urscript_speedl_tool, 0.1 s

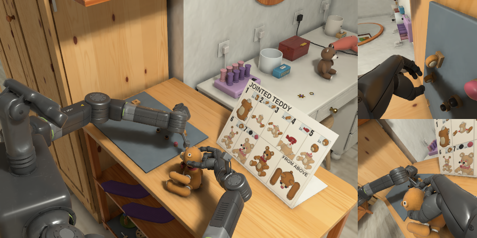R 49 881 941, -86 27 44, 46 1 89, 36, tips 16 13 125, 16 85 126, 6 43 68, -10 40 60, -21 40 55. L -33 972 1284, -54 56 63, -76 0 -65, 23, tips 15 -28 124, 24 -66 126, 6 -66 125, -10 -40 66, -22 -39 60. Base. Camera 1028, 0 61 80, 100 1 0

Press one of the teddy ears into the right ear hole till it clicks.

speedl(in_tool([0.000, 0.000, 0.000, 0.00, 0.00, 0.00]), a=5) # right
rq_move(198) # right
set_thumb([0.000, 0.000, 0.000]) # right
set_index([0.000, 0.000, 0.000]) # right
set_middle([0.000, 0.000, -0.018]) # right
set_ring([0.000, 0.009, -0.014]) # right
set_little([-0.003, 0.011, -0.018]) # right
speedl(in_tool([0.042, 0.000, 0.027, 0.00, 0.00, 0.00]), a=5) # left
rq_move(194) # left
set_thumb([0.000, 0.000, 0.000]) # left
set_index([0.000, 0.000, 0.000]) # left
set_middle([0.000, 0.000, 0.000]) # left
set_ring([0.000, 0.000, 0.000]) # left
set_little([0.000, 0.000, 0.000]) # left
set_base([0.000, 0.000, 0.00])
